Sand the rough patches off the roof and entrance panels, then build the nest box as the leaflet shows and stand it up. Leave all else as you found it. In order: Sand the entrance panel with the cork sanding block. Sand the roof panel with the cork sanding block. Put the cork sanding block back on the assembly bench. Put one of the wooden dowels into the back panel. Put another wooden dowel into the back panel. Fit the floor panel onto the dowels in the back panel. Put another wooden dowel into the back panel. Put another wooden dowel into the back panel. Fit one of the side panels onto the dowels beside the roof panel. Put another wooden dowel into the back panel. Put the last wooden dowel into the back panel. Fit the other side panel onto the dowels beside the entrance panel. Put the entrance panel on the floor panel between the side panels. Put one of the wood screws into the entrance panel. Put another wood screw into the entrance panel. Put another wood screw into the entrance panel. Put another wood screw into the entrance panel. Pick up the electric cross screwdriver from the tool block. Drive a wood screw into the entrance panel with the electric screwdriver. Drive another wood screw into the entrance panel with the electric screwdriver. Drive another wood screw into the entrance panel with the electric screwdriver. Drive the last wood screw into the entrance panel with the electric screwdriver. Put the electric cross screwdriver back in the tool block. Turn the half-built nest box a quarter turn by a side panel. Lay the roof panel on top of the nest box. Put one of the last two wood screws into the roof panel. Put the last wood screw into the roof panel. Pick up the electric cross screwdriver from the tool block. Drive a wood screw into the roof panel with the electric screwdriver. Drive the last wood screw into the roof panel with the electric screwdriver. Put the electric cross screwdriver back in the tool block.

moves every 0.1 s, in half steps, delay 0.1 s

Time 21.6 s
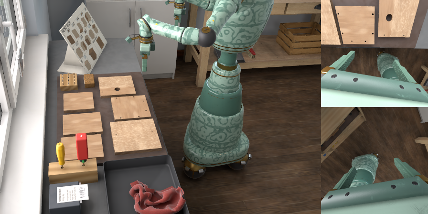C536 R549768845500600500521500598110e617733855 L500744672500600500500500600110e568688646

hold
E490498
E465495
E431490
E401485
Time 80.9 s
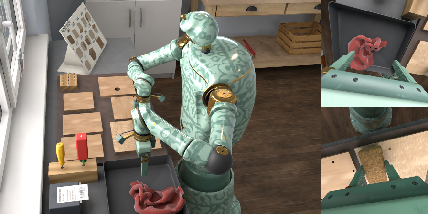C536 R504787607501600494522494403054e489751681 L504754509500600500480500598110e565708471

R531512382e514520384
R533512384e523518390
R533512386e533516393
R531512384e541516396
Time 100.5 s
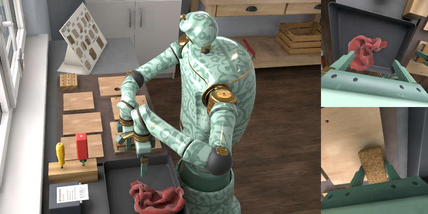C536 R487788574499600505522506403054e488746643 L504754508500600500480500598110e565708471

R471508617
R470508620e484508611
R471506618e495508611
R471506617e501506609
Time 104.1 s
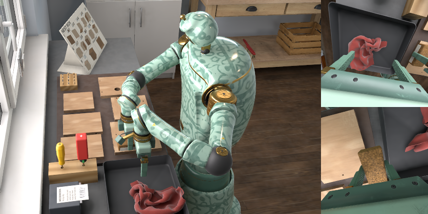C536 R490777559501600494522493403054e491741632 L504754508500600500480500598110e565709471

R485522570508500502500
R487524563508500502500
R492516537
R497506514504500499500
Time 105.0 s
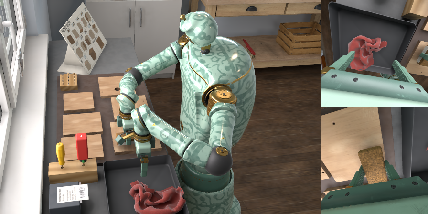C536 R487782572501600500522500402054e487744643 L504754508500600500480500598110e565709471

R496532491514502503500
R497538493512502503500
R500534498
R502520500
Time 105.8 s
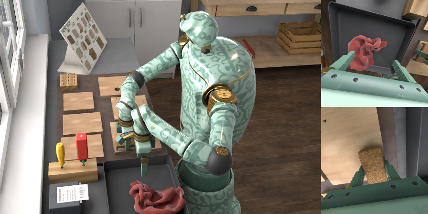C536 R487788571500600506521506402054e490746639 L504754508500600500480500598110e565709471

R470512622
R472512623
R474512619e495508609
R473512619
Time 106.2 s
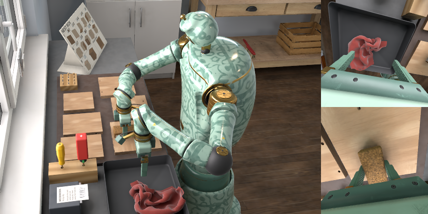C536 R481788595500600504521504402054e485748660 L504754509500600500480500598110e565709471

R472512621
R473512615
R482512582
R490510545
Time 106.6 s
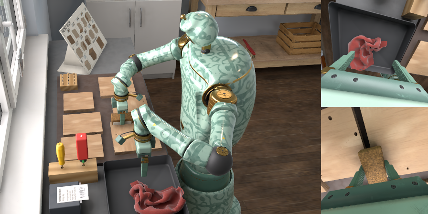C536 R476788618500600505521504402054e488748686 L504754509500600500480500598110e565708471

R495498522
R498486510504500501500e495492503
R506486481494500499500
R515492448486500497500
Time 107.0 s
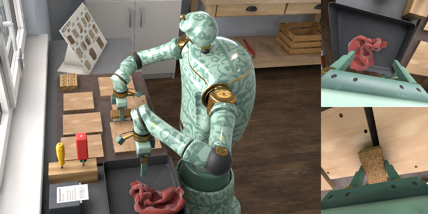C536 R476787619500600505521505402054e488747686 L503754509500600500480500598110e565709471

R517498432482500496500
R514502435482500498500
R510512463486500499500
R504520491
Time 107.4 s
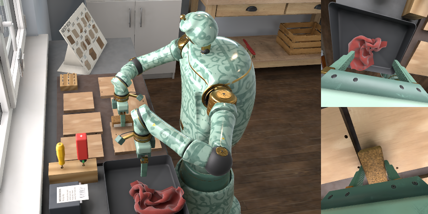C536 R479788607502600494521494402054e489752679 L503754508500600500480500598110e565708471

R502518502
R500514502500500500500
hold
hold
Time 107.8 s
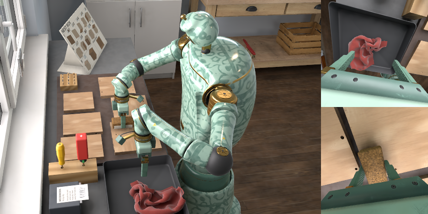C536 R479788607502600494521494402054e489753679 L504754508500600500480500598110e565708471

R511514457e506518460
R521514412e503518417
R529514383e508516393
R529514382e515514393
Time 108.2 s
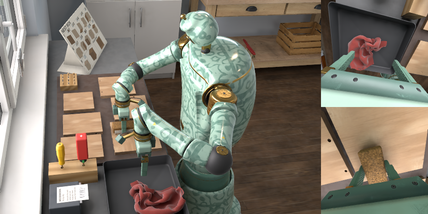C536 R481788593502600495521495402054e488753665 L504754509500600500480500598110e564708471

R531514382e523512392
R531514384e531508394
R531514384e539504394
R530514390e544500401
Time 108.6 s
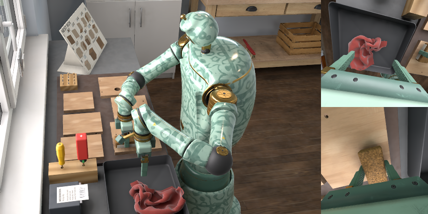C536 R486788572502600495521495402054e490752647 L504754509500600500480500598110e565708471

R520514425496500499500
R510512463
R505500485
R503488495
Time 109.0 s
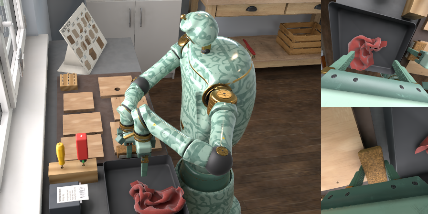C536 R489788559502600495521495402054e496749631 L504754509500600500480500598110e565708471

R495486522504500501500
R489490553514500503500
R485498568520500502500
R484502566520500502500
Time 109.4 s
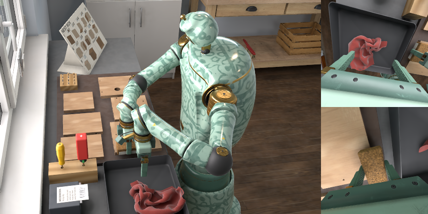C536 R488787567500600501521501402054e492747636 L504754509500600500480500598110e565708471

R489512541514500503500
R495522522
R490518545e495520542
R481512590e482520584
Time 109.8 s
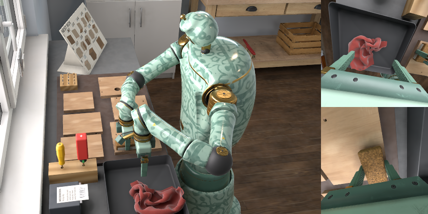C536 R486788574499600505521505402054e490748642 L504754508500600500480500598110e565708471

R471512618
R470512620
R472512621
R474512619e501506609
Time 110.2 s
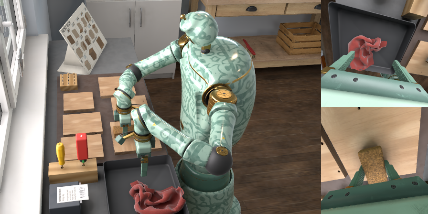C536 R481788597500600504521504402054e486749666 L504754508500600500480500598110e565708471

R472512621e512508607
R473512615e517506600
R480512582
R490510545
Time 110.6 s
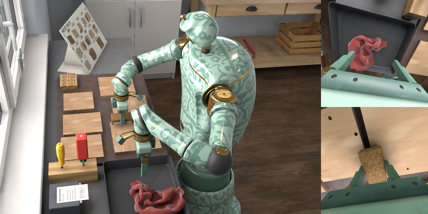C536 R477788617500600504521504402054e488750682 L504754509500600500480500598110e565708471

R495498522
R498486510504500501500
R504484480494500499500
R513492450486500497500
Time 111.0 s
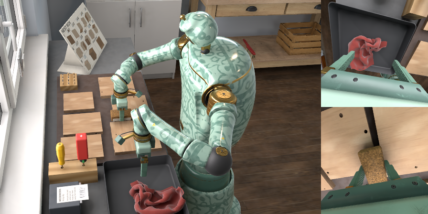C536 R476787619500600505521505402054e488748686 L503754509500600500480500598110e565709471

R517498432482500496500
R514502435482500496500e515534460
R510512463486500497500
R504522491
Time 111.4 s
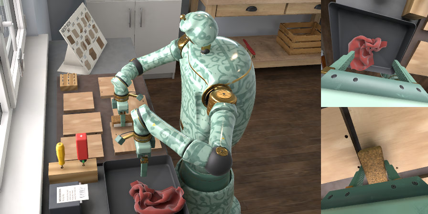C536 R479788607503600494521493402054e490754679 L503754508500600500480500598110e565708471

R502518502
hold
hold
hold
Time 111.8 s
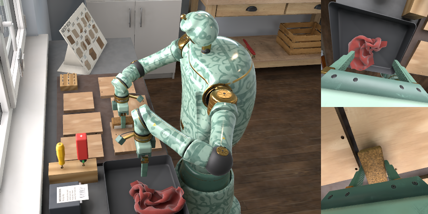C536 R479788607502600494521494402054e491754679 L504754508500600500480500598110e565708471

R512512455
R521514410
R527514383498500500500e506514393
R529512382e517516391
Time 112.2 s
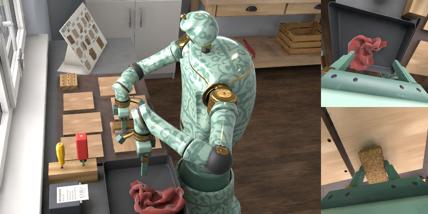C536 R481788593502600495521495402054e489753664 L504754509500600500480500598110e565708471

R531512382e525514393
R531512384e531508394
R531514386e539502396
R529514392e543498403
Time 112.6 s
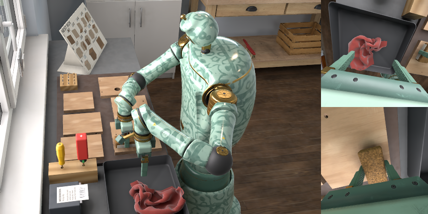C536 R487788569502600495521495402054e493752641 L504754509500600500480500598110e565708471

R520514425
R510510461
R503498484
R507488495
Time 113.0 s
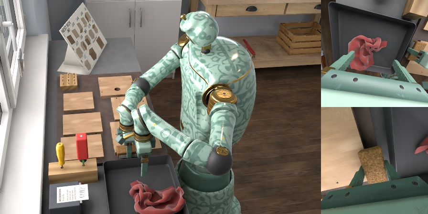C536 R489788559502600495521495402054e497750631 L504754509500600500480500598110e565709471

R528486520502500500500
R551492548509500504500
R562498562513500505500
R566500565514500503500
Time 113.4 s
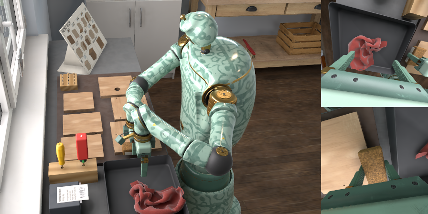C536 R498786565499600497521498402054e493750637 L504754508500600500480500598110e565708471

R566502563516500503500
R561504560516500503500e480480518
R539512539
R514522521
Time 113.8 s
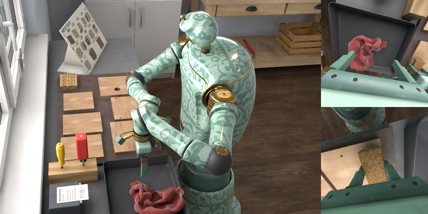C536 R510788576497600505521506402054e490747641 L504754508500600500480500598110e565708471

R492518545
R481514590
R471514618505500503500e477506608
R470514620e486506612
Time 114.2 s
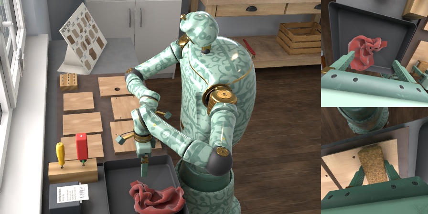C536 R507788591498600503521504402054e487749656 L504754509500600500480500598110e565708471

R471514618e494502615
R473514619e504500615
R470514622e515500622
R471514615e525500614
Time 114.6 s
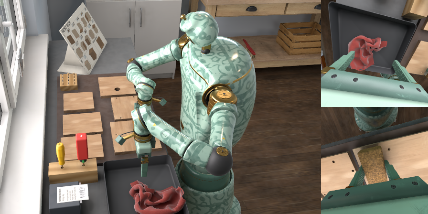C536 R502788614498600503521504402054e488750682 L504754508500600500480500598110e565708471

R480514582
R490512545
R495500522
R496488509505500503500
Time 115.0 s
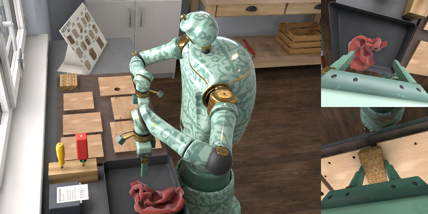C536 R500788625498600505521505402054e491748693 L504754508500600500480500598110e565709471

R504488480496500499500
R513492448486500497500
R516498434482500496500e510536461
R514502435480500496500e516542465
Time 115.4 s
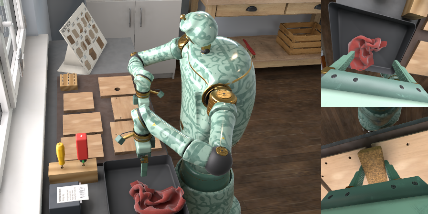C536 R501787617499600499521499402054e490750687 L504754508500600500480500598110e565708471

R508512463e520538484
R502522490
R500516502
hold
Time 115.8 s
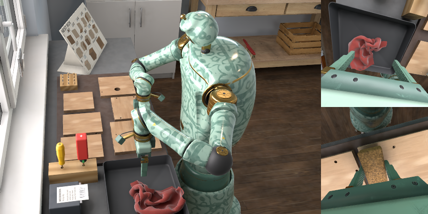C536 R502788612500600494521494402054e492754684 L504754508500600500480500598110e565708471

hold
hold
R511514457
R521514410
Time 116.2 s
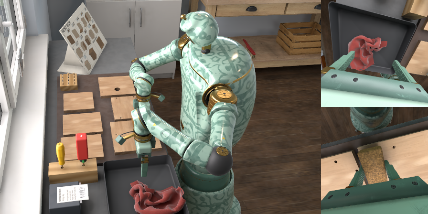C536 R503788610500600495520495402054e491754681 L504754509500600500480500598110e565708471

R527514381e506524387
R529514382e519528390
R531514386e527524393
R529514383e535522395
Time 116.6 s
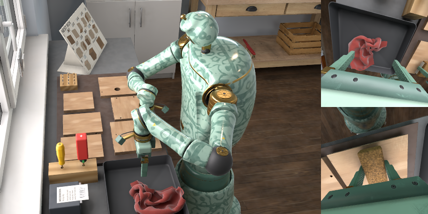C536 R507788589499600496521496402054e489754662 L504754509500600500480500598110e565708471

R529514383e544520399
R530514390e551518407
R520514425
R510512461
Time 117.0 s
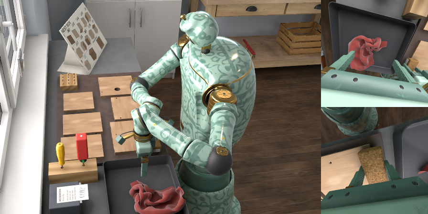C536 R512788566499600496521496402054e495753638 L504754509500600500480500598110e565709471

R505500485
R503488495
R497486522504500501500
R489492553514500503500
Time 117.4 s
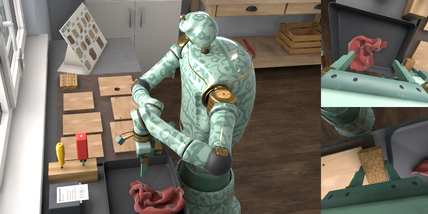C536 R513787565499600495521495402054e495752635 L504754508500600500480500598110e565709471

R483498568518500504500
R484502564518500502500
R492512539514500501500e488492518
R495522522
